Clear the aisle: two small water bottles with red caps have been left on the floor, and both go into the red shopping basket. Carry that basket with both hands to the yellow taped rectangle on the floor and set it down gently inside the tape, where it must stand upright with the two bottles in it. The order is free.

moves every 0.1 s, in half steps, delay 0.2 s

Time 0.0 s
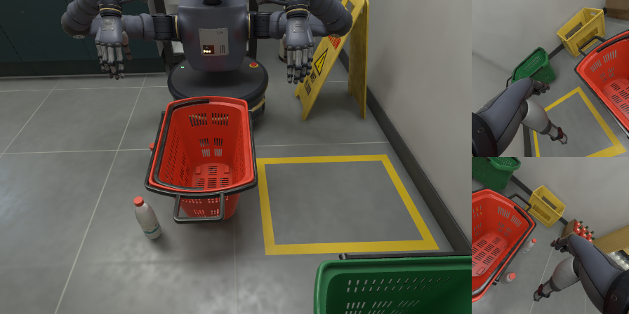C546 R412604452500600500503500400096t515488623i521606624m504606625r487607622l472604602e351596514 L540603441500600500497500600096t515512623i521394624m504394625r487393622l472396602e593596509

hold
R502500501
R506504501501500494500
R517508503504502486500
R527512505508504479500
R537514508511504469500e497502505
R547514512515506460500e493508508
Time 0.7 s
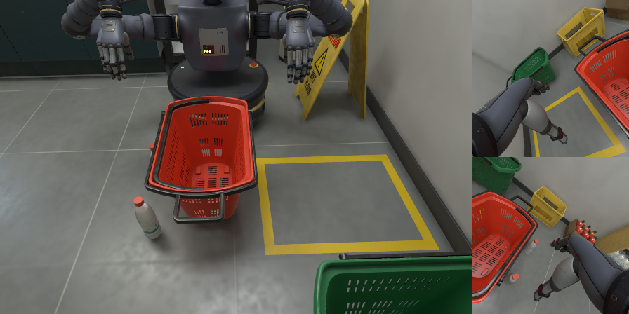C546 R415605453507600502502502400096t515488623i521606624m504606625r487607622l472604602e351597514 L540603441500600500497500600096t515512623i521394624m504394625r487393622l472396602e593596509

R555512517520510451500e493510508
R564510522527512444500e493512508
R567502524535516437500e491518507
R569492525544522431500e490520508
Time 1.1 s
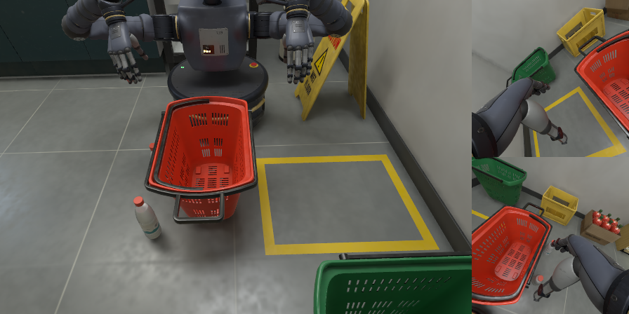C546 R427608456539591514499516401096t515488623i521606624m504606625r487607622l472604602e350599515 L540603441500600500497500600096t515512623i521394624m504394625r487393622l472396602e593596509

R567478524553526424500e489522510
R560464520564530422500e488522512
R549454511574534419500e490518513
R537444501584538418500e488520516
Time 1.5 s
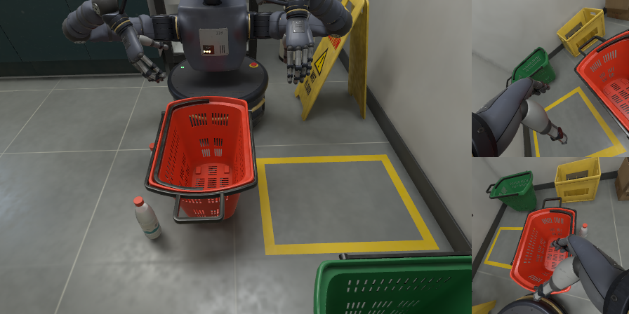C546 R444603463582549529500551414096t515488623i521606624m504606625r487607622l472604602e348603517 L540603441500600500497500600096t515512623i521394624m504394625r487393622l472396602e593596509

R520440486593538416500e487524518
R501442468603538415500e490520517
R480450448612538415500e489520519
R462462435616536416500e488522521
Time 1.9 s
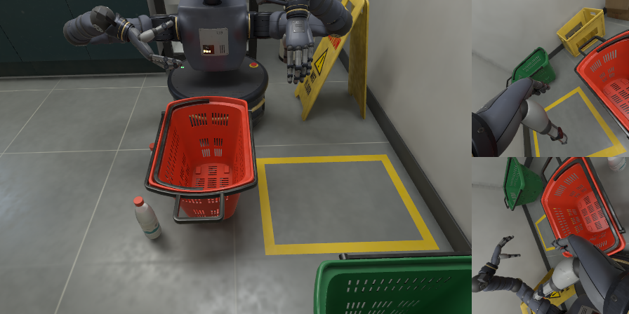C546 R452590462597484515522585452096t515488623i521606624m504606625r487607622l472604602e346606520 L540603441500600500497500600096t515512623i521394624m504394625r487393622l472396602e593596509

R447484426619534415500e490518520
R436510420620532416500
R427534419619530415500
R423556426616530416500
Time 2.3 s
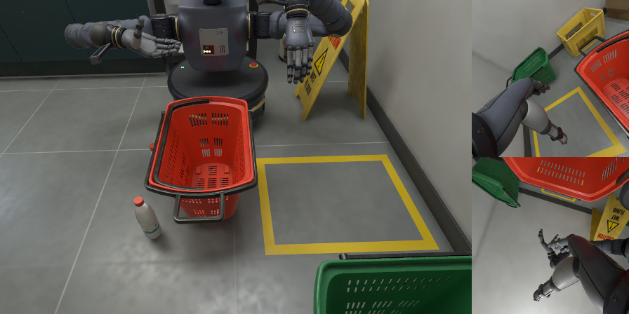C546 R443580446566442452571569514096t515488623i521606624m504606625r487607622l472604602e343610524 L540603441500600500497500600096t515512623i521394624m504394625r487393622l472396602e593596509

R424576436612530418500
R429590451606530421500
R433600464599530424500
R442602479593530427500
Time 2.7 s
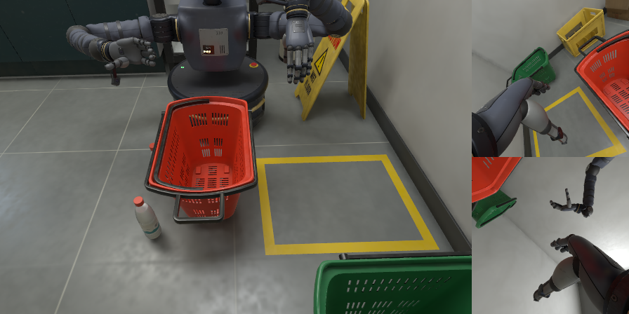C546 R423596426517492402597482518096t515488623i521606624m504606625r487607622l472604602e341614529 L540603441500600500497500600096t515512623i521394624m504394625r487393622l472396602e593596509

R450604493585530432500
R460598504576530440500
R466588510566528449500
R472576516557526455500
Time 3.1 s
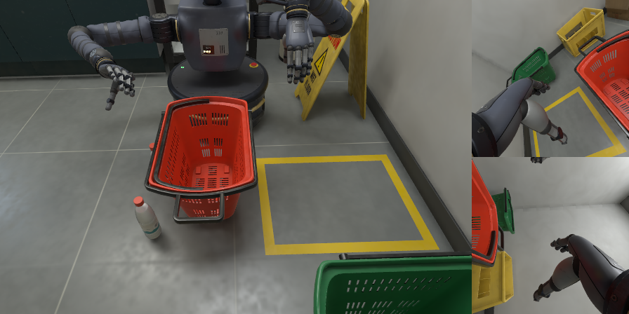C546 R411619422507547412576440474096t515488623i521606624m504606625r487607622l472604602e340616532 L540603441500600500497500600096t515512623i521394624m504394625r487393622l472396602e593596509

R480564518549524462500
R487552518539520470500
R491538515528516480500
R493524512519510488500
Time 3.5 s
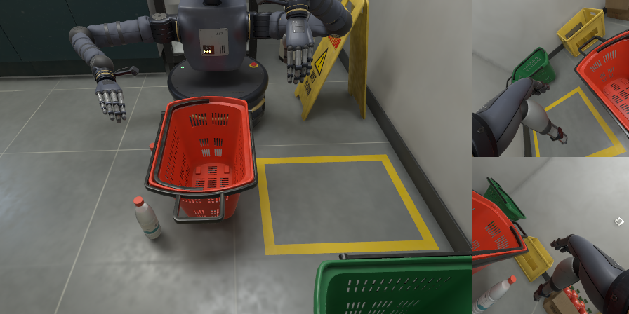C546 R405639427516580442541441431096t515488623i521606624m504606625r487607622l472604602e339618536 L540603441500600500497500600096t515512623i521394624m504394625r487393622l472396602e593596509

R497510505510504495500
R499504502
R500500500500500500500
hold
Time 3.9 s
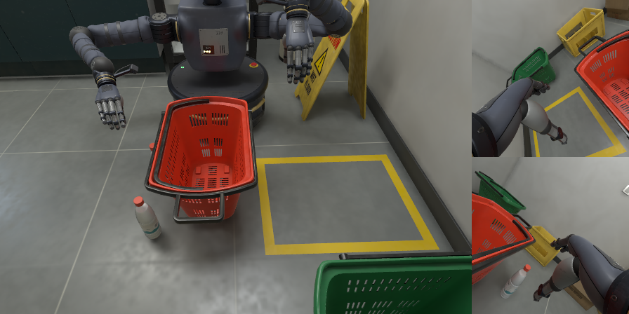C546 R404644429520585451532447421096t515488623i521606624m504606625r487607622l472604602e339618536 L540603441500600500497500600096t515512623i521394624m504394625r487393622l472396602e593596509

hold
R505518510505498503500t500506501i500494501m500493500r500493500l500495503 L508514495498492503500t500494501i500506501m500507500r500507500l500505503
R508538521510494506500t500508501i500492501m500499500r500494500l500496502 L513530489497482505500t500489501i500512501m500512500r500512500l500509505
R511556532518492509500t500513503i500493502m500495500r500493500l500495503 L519546484495474509500t500492501i500507501m500511500r500511500
R513570540522490511500t500504500i500497500m500497500r500498500 L524552479494470510500t500494500i500505500m500505500r500505500l500504502
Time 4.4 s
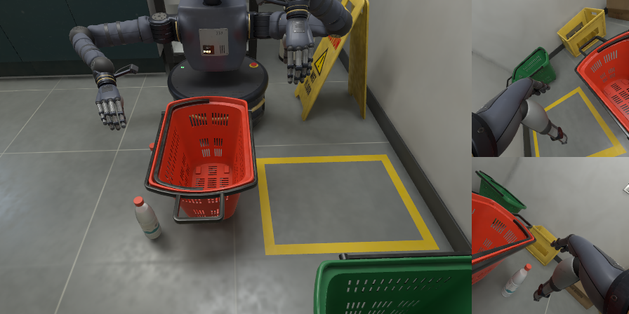C546 R404647431519587454533450420096t515491624i521602625m504603625r488603622l472602604e339618537 L541605440498600499492501600096t515509624i521399625m504398625r488397622l472398604e594598510

R516576543523488512500t500503500i500496500m500495500r500495500l500497501 L527558479494468510500t500496501r500502500l500502501
R515578544525488513500i500498499m500495500r500496500e500498493 L527558479494466510500t500486501i500508501m500502500
R515578544523488512500i500498500m500495500 L527560479493466512500t500497500i500501500m500501500r500501500
R516574543522490511500t500511501i500495501m500497500 L527560479493466512500t500490500i500504500m500503500
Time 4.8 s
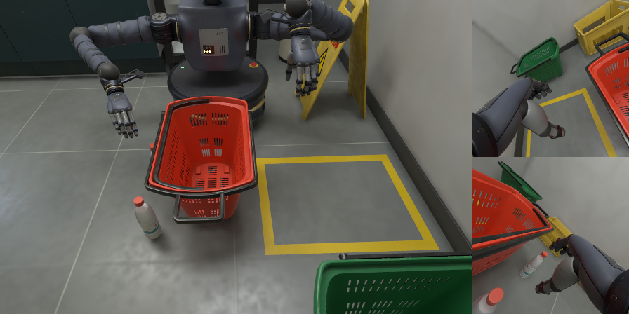C546 R407663440514594470543466416083t515499625i521595626m504599625r488597622l472596606e339619536 L546617435492599493469504595079t515500625i521406626m504405625r488405622l472405607e597604512

R513564536520492510500t501525500i500488501m500494500 L525558478494466510500t500506499i500497499m500501500
R511544525515494507500t500504500i500498500m500498500 L523554481494468510500m500499500
R506524513508496502500t500490499i500505499m500501500l501498501 L518544485493474508500m500499500
R502506504503498502500t499484499m500502500 L513530489495482504500i500499500e504506505
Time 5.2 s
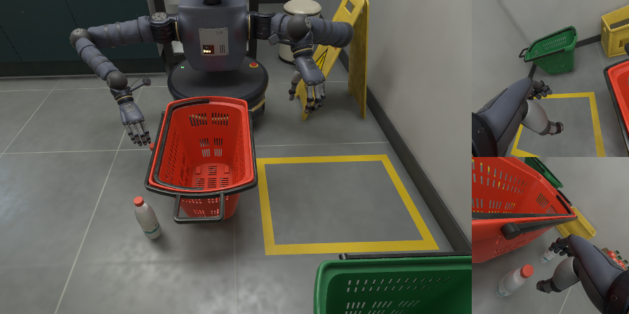C546 R410678449508599485551483416060t516515626i521587627m504593625r488595622l472595606e339620534 L552630430486598485446505584071t515494625i521408626m504408625r488406622l472405607e599610513

Rl500499501 L508514495498492503500
R498498499l500501500 L504504498t500501500
Rl499502499
hold
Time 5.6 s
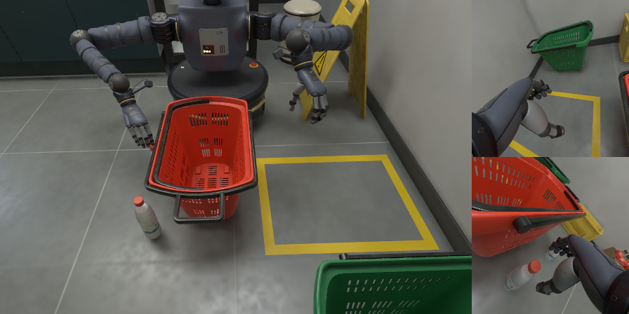C546 R410680450507599488553486416078t515501625i521594626m504594625r488595622l473594607e340621533 L554635428484597481436505577078t515499624i521406625m504407625r488406622l472405607e600611514

R502504501t500504500i500496500m500496500r500496500l500497501
R504522500m500495500r500495500l500494502
R506546501t500504500i500496500m500495500r500495500l500494501
R508564502t500504500i500496500m500495500r500495500l499497500
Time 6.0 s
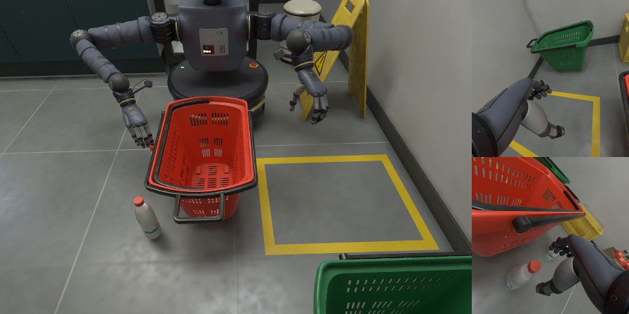C546 R410681450507599488552486416076t515502625i521592626m504592625r488593622l473591609e340621533 L554635428484597481436505577078t515500624i521407625m504407625r488406622l472405607e600611514

R511572502t500504500i500495500m500495500r500495500l499500499
R512574500t500504500i500495500m500495500r500495500l499503498
R510572499t500504500i500495500m500495500r500495500l499503498e512524477
R507560500t500504500i500495500m500495500r500495500l499503498e510518480
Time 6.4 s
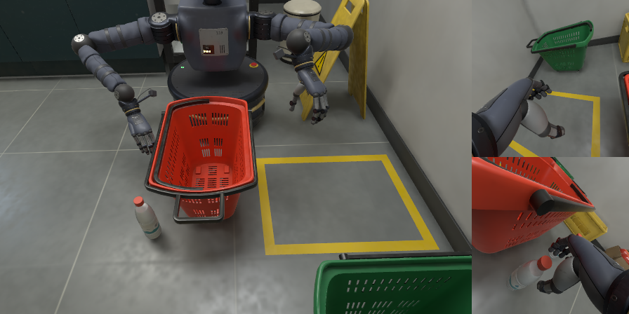C546 R412693451507599488553486416066t515506624i521587625m504587625r488588622l473583611e341624530 L554635428484597481436505577078t515500624i521407625m504407625r488406622l472405607e600611514

R506546501t500504500i500495500m500495500r500495500l499508498
R503526502t500504500i500495500m500495500r500495500
Rt500504500i500495500m500495500r500495500
R500500500t500504500i500495500m500495500r500495500
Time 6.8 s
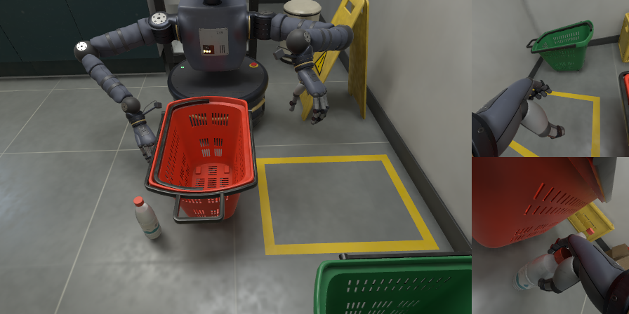C546 R414707451507599488553486416054t515511624i521580625m504580625r488581622l473586610e343630526 L554635428484597481436505577078t515500624i521407625m504407625r488406622l472405607e600611514

Rt500505500i500498500m500499500r500495500
Rt501518498i500492499m500496499
Rt502529494i500486497m500493498l500499500
Rt502532493i500484497m500491498
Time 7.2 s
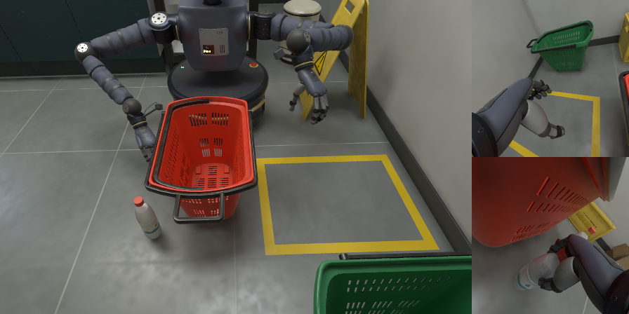C546 R414707451507599488553486416051t515512625i521578626m504578626r488574622l472590609e343630526 L554635428484597481436505577078t515500624i521407625m504407625r488406622l472405607e600611514

Rt502532492i499481496m500488497r500498500l500499500
Rr500497500l500498501
hold
hold
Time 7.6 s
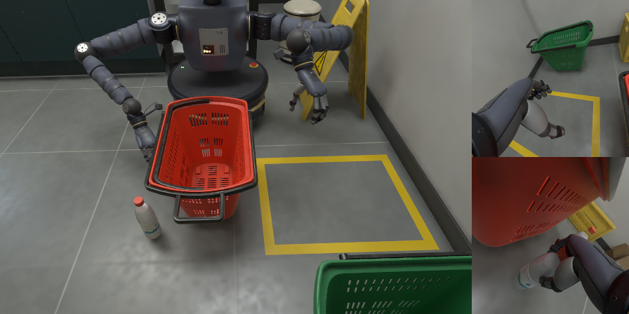C546 R414707451507599488553486416047t515516624i521578625m504578626r488572622l472589609e343630526 L554635428484597481437505577078t515500624i521407625m504407625r488406622l472405607e600611514

Rl500501500
hold
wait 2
R497474501
R491448499
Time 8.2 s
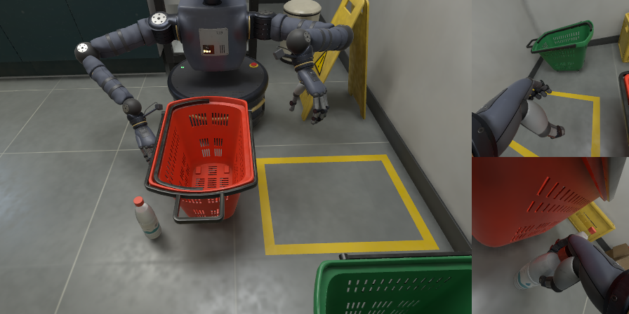C546 R414707451507599488553486416047t515516624i520578625m504578626r488571622l472588610e343630526 L554635428484597481436505577078t515500624i521407625m504407625r488406622l472405607e600611514

R481418496498502499500
R471402499t502532492i500479496m501487497r500498500
R463394499500502500500
R463396499500502500500
